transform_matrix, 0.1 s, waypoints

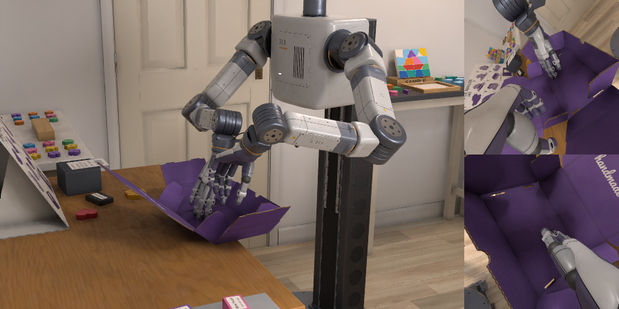R 445 108 849, -34 -13 -93, 88 32 -36, 30, tips 55 104 75, 27 144 97, 4 153 102, -17 142 102, -40 123 85. L 570 325 959, 28 -2 -96, 7 100 0, 46, tips 15 -12 125, 21 -74 126, 4 -73 126, -12 -73 121, -28 -74 109. Base. Camera 1378 1544 1493, -53 -80 -28, -83 55 0
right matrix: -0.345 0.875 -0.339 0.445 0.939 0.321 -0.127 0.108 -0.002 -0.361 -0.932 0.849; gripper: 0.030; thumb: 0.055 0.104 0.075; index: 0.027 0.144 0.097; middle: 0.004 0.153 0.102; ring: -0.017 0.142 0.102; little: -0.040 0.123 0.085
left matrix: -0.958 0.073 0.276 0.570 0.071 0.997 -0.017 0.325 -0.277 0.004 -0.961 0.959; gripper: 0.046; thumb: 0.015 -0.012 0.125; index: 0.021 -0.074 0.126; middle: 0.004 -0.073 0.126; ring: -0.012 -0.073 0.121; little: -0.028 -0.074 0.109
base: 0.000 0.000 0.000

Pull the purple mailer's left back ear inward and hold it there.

right matrix: -0.359 0.838 -0.411 0.441 0.933 0.324 -0.153 0.105 0.005 -0.438 -0.899 0.840; gripper: 0.015; thumb: 0.056 0.103 0.075; index: 0.027 0.145 0.096; middle: 0.007 0.137 0.117; ring: -0.018 0.144 0.098
left matrix: -0.959 0.073 0.274 0.572 0.071 0.997 -0.018 0.322 -0.275 0.002 -0.961 0.954; gripper: 0.038; thumb: 0.015 -0.020 0.125; index: 0.021 -0.070 0.126; middle: 0.004 -0.072 0.126; ring: -0.012 -0.072 0.121; little: -0.028 -0.072 0.109
base: 0.000 0.000 -0.001
